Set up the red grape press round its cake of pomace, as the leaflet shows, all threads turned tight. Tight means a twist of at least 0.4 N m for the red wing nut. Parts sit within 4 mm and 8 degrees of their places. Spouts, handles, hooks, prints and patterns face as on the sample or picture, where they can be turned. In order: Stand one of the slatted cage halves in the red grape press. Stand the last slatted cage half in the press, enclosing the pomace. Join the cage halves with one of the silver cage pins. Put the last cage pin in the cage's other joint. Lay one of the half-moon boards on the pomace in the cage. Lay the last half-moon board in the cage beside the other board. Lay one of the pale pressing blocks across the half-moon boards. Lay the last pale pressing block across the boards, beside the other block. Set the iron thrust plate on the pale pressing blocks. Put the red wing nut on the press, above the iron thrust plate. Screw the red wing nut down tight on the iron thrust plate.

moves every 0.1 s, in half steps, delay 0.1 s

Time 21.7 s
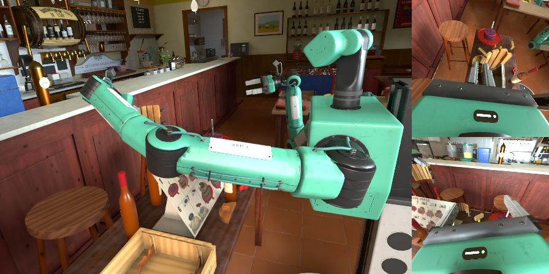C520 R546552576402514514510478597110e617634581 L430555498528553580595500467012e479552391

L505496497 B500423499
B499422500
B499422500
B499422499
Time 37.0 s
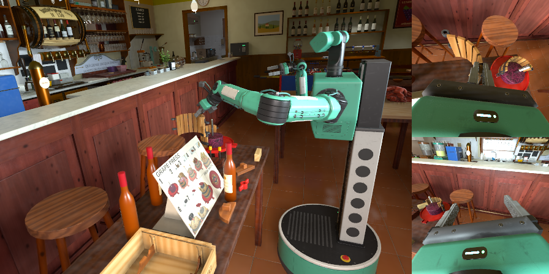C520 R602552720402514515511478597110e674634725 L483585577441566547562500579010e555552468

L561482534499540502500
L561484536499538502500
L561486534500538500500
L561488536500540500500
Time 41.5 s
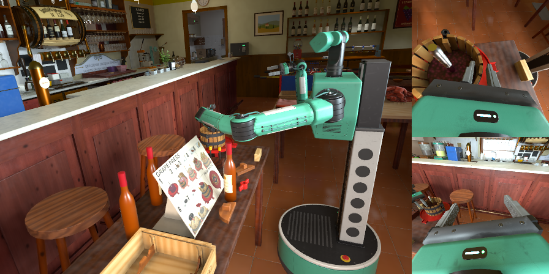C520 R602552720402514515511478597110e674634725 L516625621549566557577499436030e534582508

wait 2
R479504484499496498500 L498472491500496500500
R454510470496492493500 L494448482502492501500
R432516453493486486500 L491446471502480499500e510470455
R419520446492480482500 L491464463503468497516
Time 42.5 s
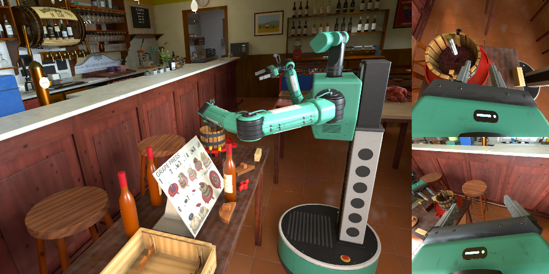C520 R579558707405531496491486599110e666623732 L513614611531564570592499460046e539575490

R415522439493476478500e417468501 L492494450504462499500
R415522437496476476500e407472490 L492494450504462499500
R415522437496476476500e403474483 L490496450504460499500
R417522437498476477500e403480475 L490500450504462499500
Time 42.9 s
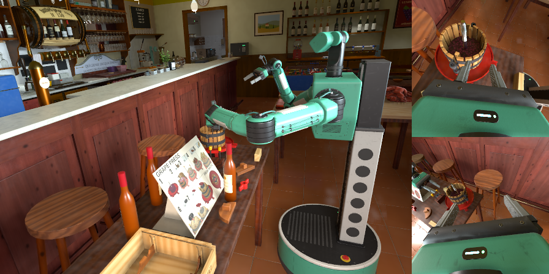C520 R561563695414546478473494596110e650616733 L511613602510561578599499487046e547573475

R419522438498480483500 L492502450504462501500
R417520437499488487500 L490500450504462501500
R417520439500494494500 L490504450504462501500
R416518441 L490506450504462501500
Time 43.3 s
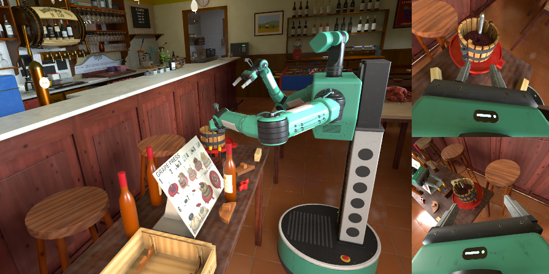C520 R540569680426558466459500591110e627612725 L508614590485559580598499519046e558569462

R414520443 L490508450503460503500
R413520444e437504449 L490512452503462503500
R413518444e438504445 L487516453504462501500
R415518447 L485522455502462501500
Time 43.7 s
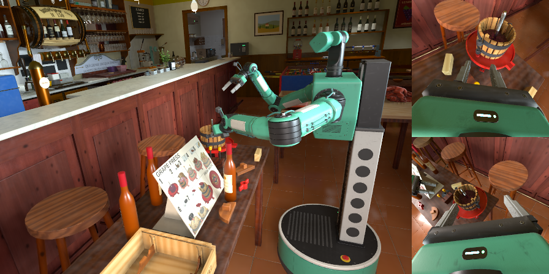C520 R522574669426558466458500591110e614612715 L505616580463556574589500545046e565569455

R429514457 L482528466501466502500
R446510468 L482532481501474502500
R472506482 L489522493501484502500
hold
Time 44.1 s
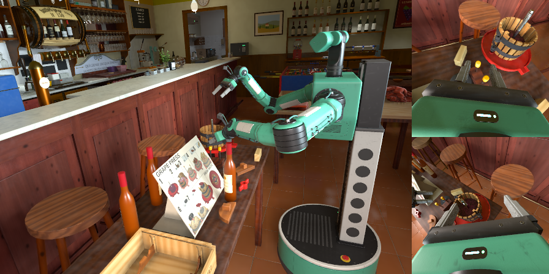C520 R509577661426558466458500591110e607611709 L502622574448555566578500562046e566573454

hold
hold
hold
hold
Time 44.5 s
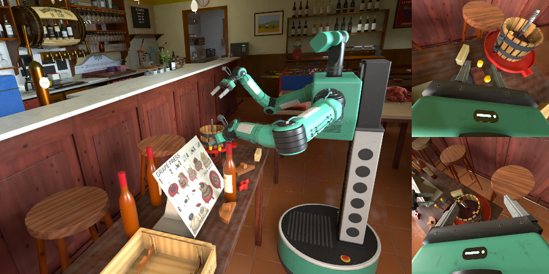C520 R507577660426558466458500591110e607611708 L501623573446554564576500565046e566574454

R503496503
L501496502
hold
R504498501 L501498502
hold
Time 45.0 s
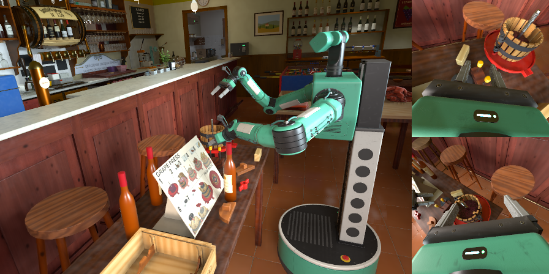C520 R507577660426558466458500591110e607611708 L501623573446554564576500565046e566574454

hold
L492504514
L481510526501500502500
L476522537
L477532533501500502500
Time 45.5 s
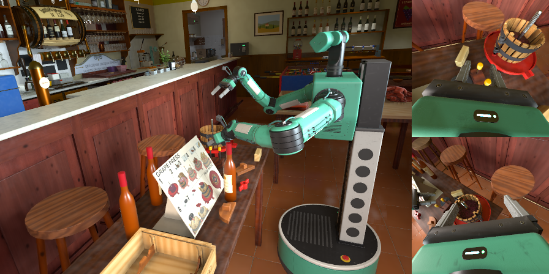C520 R508577660426558466459500591110e607611708 L498624577445553565576500565046e562576458

L486534523
L498528508
L504516501
hold
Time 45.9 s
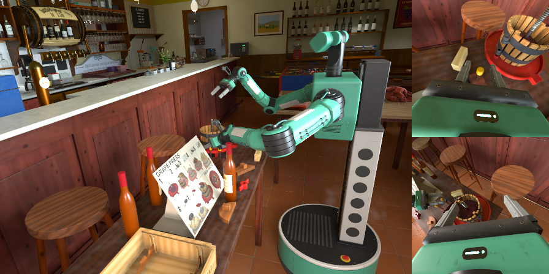C520 R507577660426558466458500591110e607611708 L495631581445553565576500564046e559580461

hold
L502496501500500500460
L502496501500500500460
L502498501499500502460
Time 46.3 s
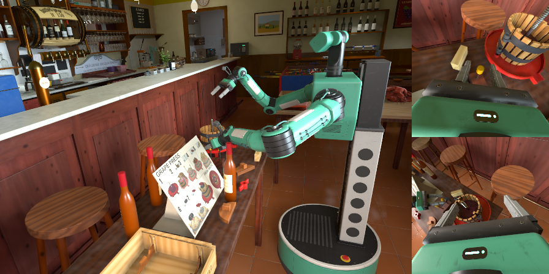C520 R508577660426558466458500591110e607611708 L495632581445553565576500564042e559580461

L502498501499500502479
hold
hold
L502476501e495484505
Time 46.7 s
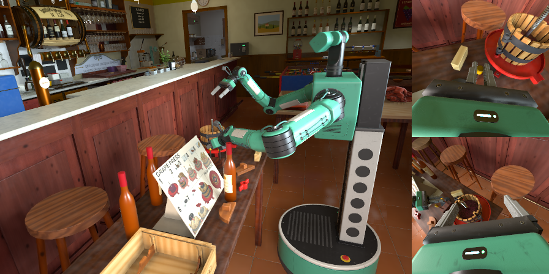C520 R508577660426558466458500591110e607611708 L495631581445552565576501564015e559580461

L501452502e496470501
L501424504
L502408509
L500400523500500500500
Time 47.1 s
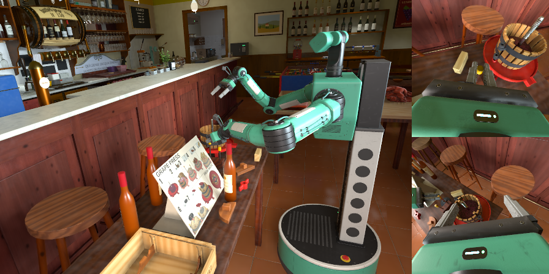C520 R508577660426558466458500591110e607611708 L495621581445552565576501565016e559575461

L496404540e474460530
L492410556499500498500e462458544
L492414562e457462555
L495422569e458462557
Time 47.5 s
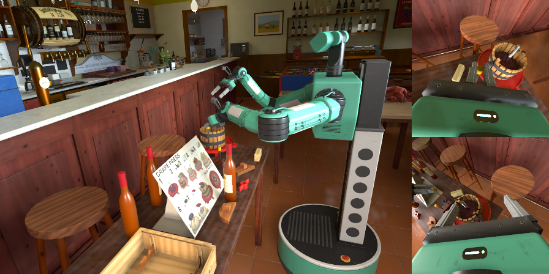C520 R508577660426558466458500591110e607611708 L494602590445554564576500564015e555567465

L491426574500500500500e456460567
L492446580
L490462580
L495500552500500500500
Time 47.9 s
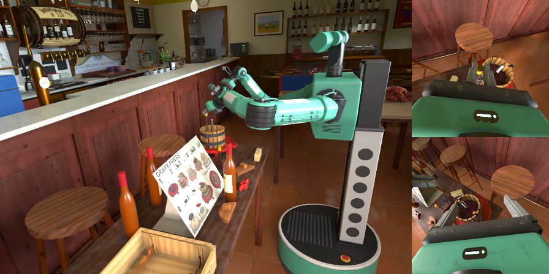C520 R508577660426558466458500591110e607611708 L492589605446554564577500564015e546559478

L498526522
L503526503
hold
hold
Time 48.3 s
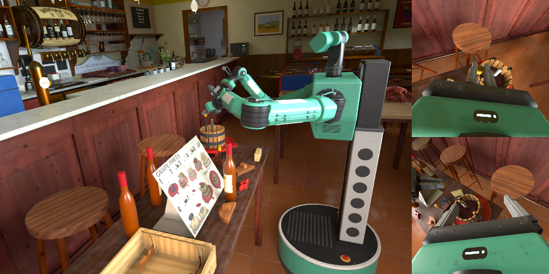C520 R507577660426558466458500591110e607611708 L491592610446554564577500564015e543561485

L502498501
hold
L501502498
L503504497498500499500
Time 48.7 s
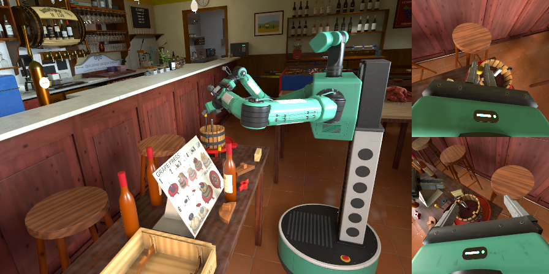C520 R508577660426558466458500591110e607611708 L491592611446554564577500564015e543561485

L503506497
L502506499
L502508499
L502508501
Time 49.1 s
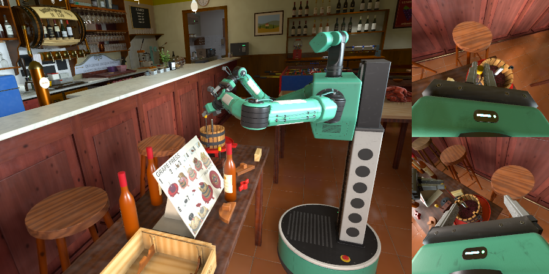C520 R508577660426558466458500591110e607611708 L491594610446555564577500564015e543562484

L504508501
L504508501
L502506501
L502504501
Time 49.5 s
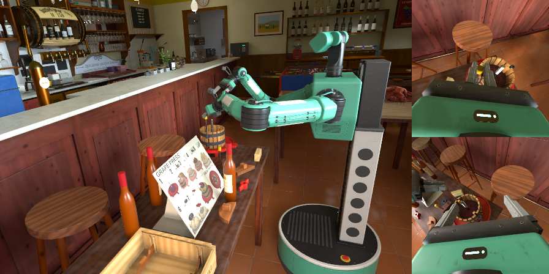C520 R508577660426558466458500591110e607611708 L491597610446555564577501564015e542563484

L502502501
L504502501
L504502499
L502504499e499496502
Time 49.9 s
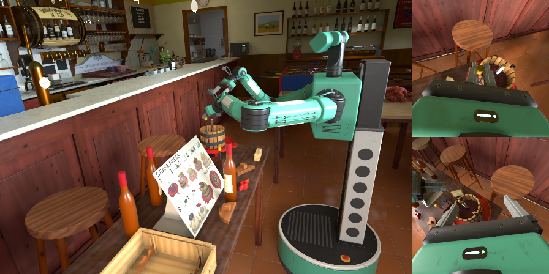C520 R508577660426558466458500591110e607611708 L491597610446555564577500564015e542563484

L502506501
L502506501
L502508501
L502510499
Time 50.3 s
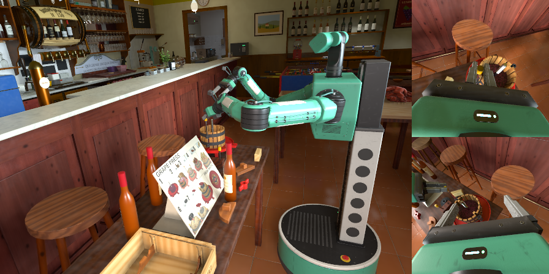C520 R508577660426558466458500591110e607611708 L491599610446555564577501564015e542563485

L504510501
L504508501
L504508501
L502508499
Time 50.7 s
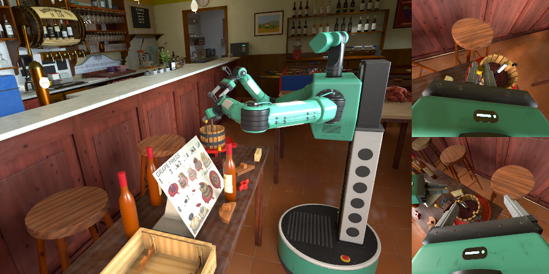C520 R508577660426558466458500591110e607611708 L491601610446555564577501564015e542565485

L502510499
L502510501
L504508501
L504508501
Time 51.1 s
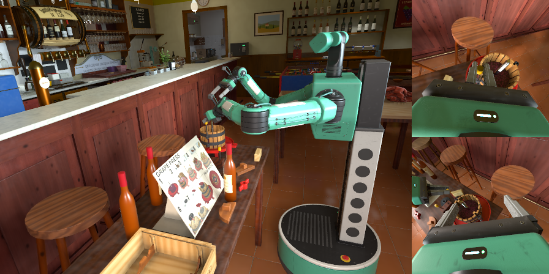C520 R508577660426558466458500591110e607611708 L491604610446555564577500564015e542566485

L504508501
L502508501
L502508501
L502510499
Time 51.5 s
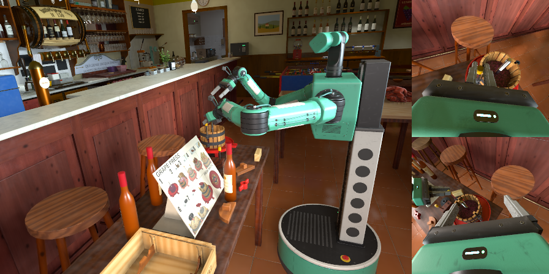C520 R508577660426558466458500591110e607611708 L491606610446555564577500564015e542567485

L502510499
L502508501
L504508501
L504508501
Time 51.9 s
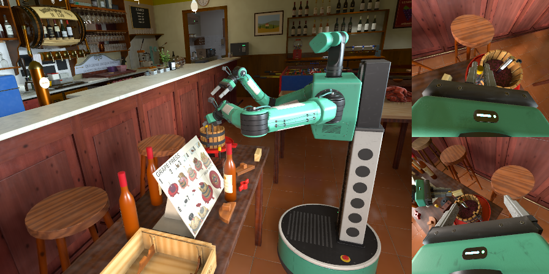C520 R508577660426558466458500591110e607611708 L491608610446555564577500564015e542569485

L502508499
L502508501
L502510501
L502510501e497502505
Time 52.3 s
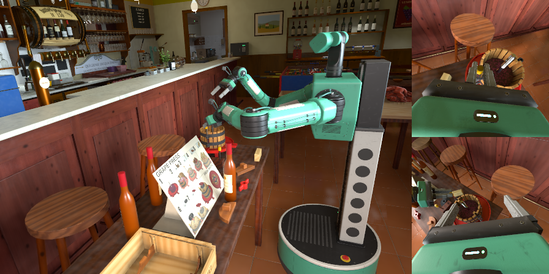C520 R508577660426558466458500591110e607611708 L491611610446555564577500564015e542570485

L502508499e499500504
L504508499
L504510501
L502508501
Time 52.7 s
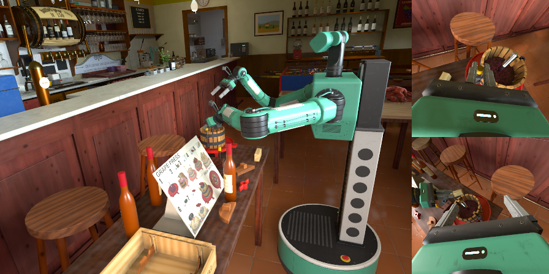C520 R508577660426558466458500591110e607611708 L491613610446555564577500564015e542571485

L502508501
L502510499
L502508501
L502508501
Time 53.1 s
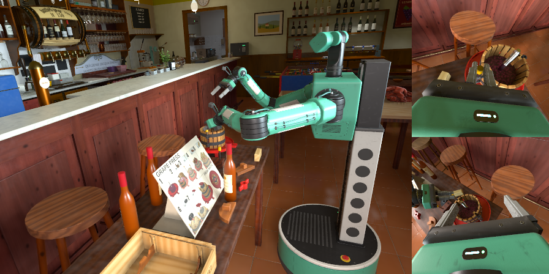C520 R508577660426558466458500591110e607611708 L491616610446555564577500564015e542573485

L502508501
L502510499
L502510499
L502508501
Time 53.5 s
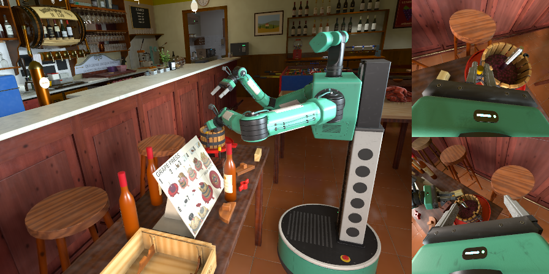C520 R508577660426558466458500591110e607611708 L491618610446555564577500564015e542574485

L502508501
L504508501
hold
L504502501500500500512
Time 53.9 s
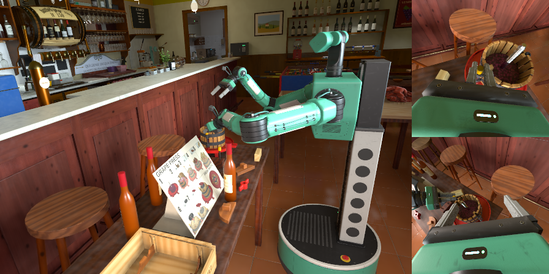C520 R508577660426558466458500591110e607611708 L491620610446555564577501564015e542575485

L502504501
L502502501
hold
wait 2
R506510477500498500460 L503476495e501482496
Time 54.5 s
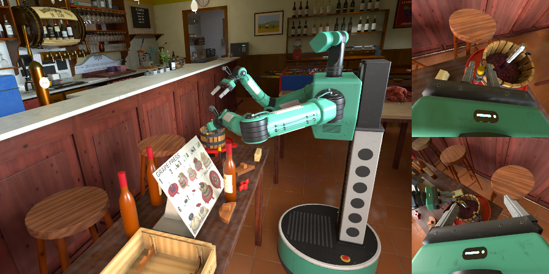C520 R508577660426558466458500591110e607611708 L491620610446554564577500564027e542576485

R509522449500494500460 L506448485e503464488
R512534422500488500460 L505424464500496500500e516456469
R515542409501484502472 L505424441500492500500e526460457
R515544401501482502500 L501424426498490499500
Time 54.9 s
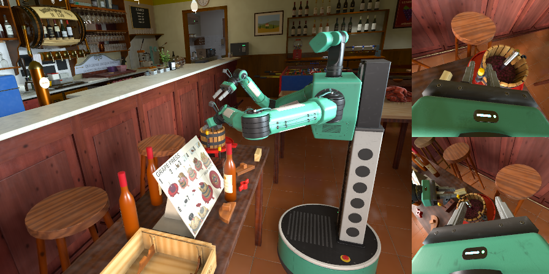C520 R509581651427558463455500589069e606615705 L491611606445555563576500565027e544570482

R515544401499480502500 L499432417498488499500
R515550403500480500500 L496442412499488498500
R512550404500480500500 L493444409499488498500
R512548404499480502500e494532453 L495448408499490498500e550486443
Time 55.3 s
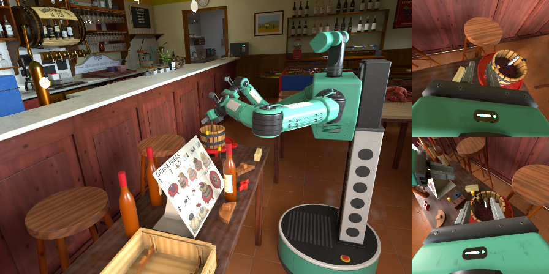C520 R511591630432557453443499582046e604621698 L491597589441556558570500571027e552564469

R512548404499480502500e494532451 L495450408501490498500e551488445
R512550404499480502500e494530451 L494450405500488500500
R511552408500480500500e494526453 L494452405498488499500
R509554409499480502500 L493454407498490499500
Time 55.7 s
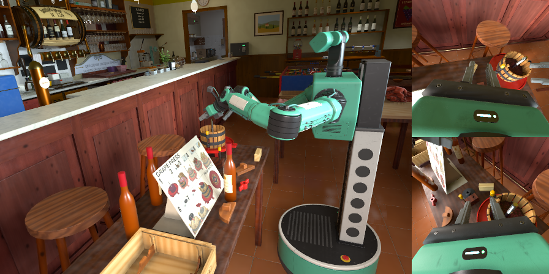C520 R513602610439557444432499573046e603627688 L489587569437557553564500577027e564562457

R509556409499480502500 L493456409499490498500
R507558411499480502500 L493464424499492498500
R503556418500482500500 L496472443500494500500
R498552437500488500500 L500484469
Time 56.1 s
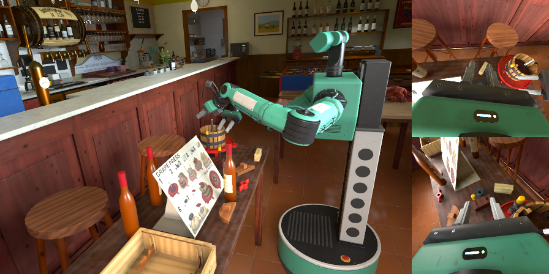C520 R514614590448556436422498562046e602632678 L487579551434558548559499581027e574563448

R495542457499492502500
R497524479 L501496502
R500506494
hold
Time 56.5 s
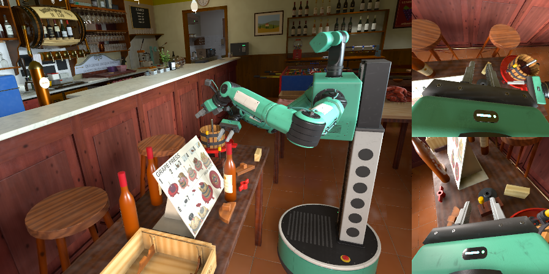C520 R513623580452556433418497557046e602634672 L486577547434558548558500582027e576564447

hold
hold
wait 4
R493504488
R484512475
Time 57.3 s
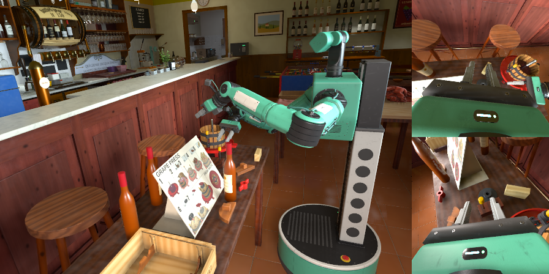C520 R512623580452556433418497557046e602634672 L486577547433558547558500582027e576564447

R479524468499500502500 L504498501
R479532468
R489532480
R498528493 L503496503
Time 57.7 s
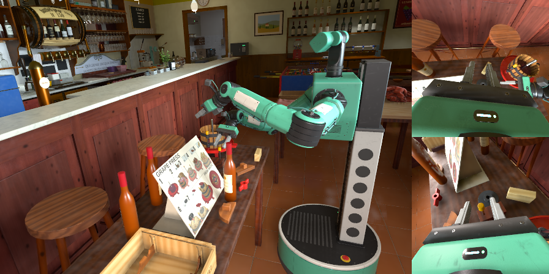C520 R508629573451556433418497557046e600634667 L486577547433558547558500582027e576564447

R501516502
hold
hold
R504498501500500500460
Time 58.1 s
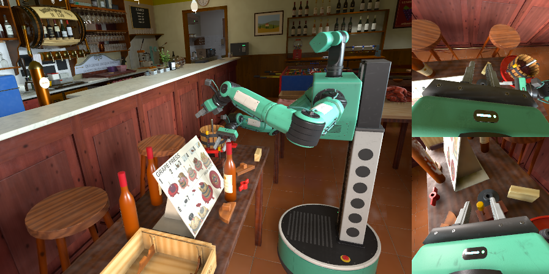C520 R507632573451555433418497557046e601636666 L486577547433558547558500582027e576564447

R504498501500500500460
R502498501500500500464
hold
hold
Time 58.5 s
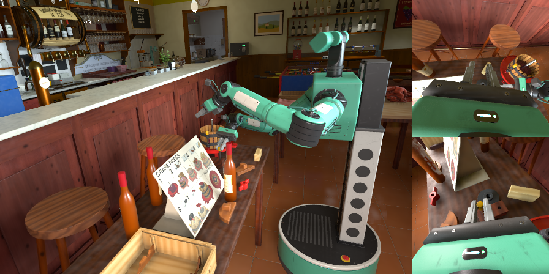C520 R507632573451556433418497557015e601636666 L486577547433558547558500582027e576564447

hold
R504474501e494496492
R502448501
R501420504
R501406511
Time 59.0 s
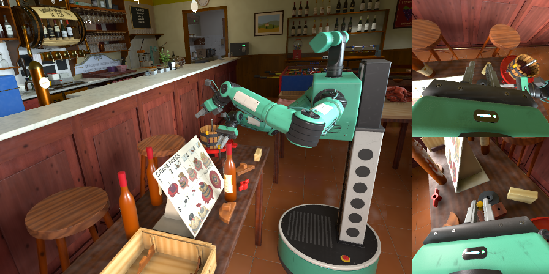C520 R507628573451556433418497557015e599634665 L486577547434558547558500582027e576564447

R502402532
R501410552
R500418572
R500428581499500498500e493470542
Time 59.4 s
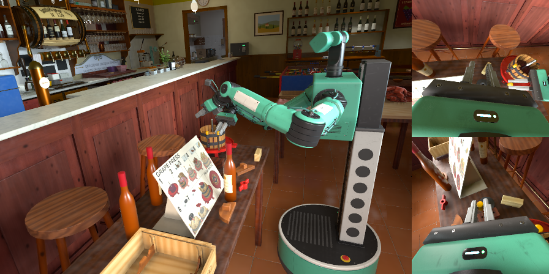C520 R507607581451556433418497557015e593624672 L486577547433558548558500582027e576564447

R502436587e497472543
R502442589e501474546
R500448595
R500452597
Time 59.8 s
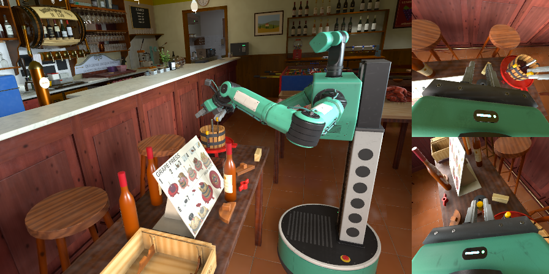C520 R507596596452556432418498557015e593619679 L486577547433558548558500582027e576564447

R500458597
R499462599501500498500
R501468601e514482543
R500470603
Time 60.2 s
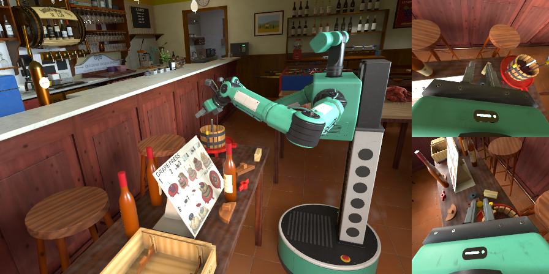C520 R507587617452556432418499557015e596614690 L486577547433558548558500582027e576564447

R500480603498500499500
R500492603
R501516599
R501536583
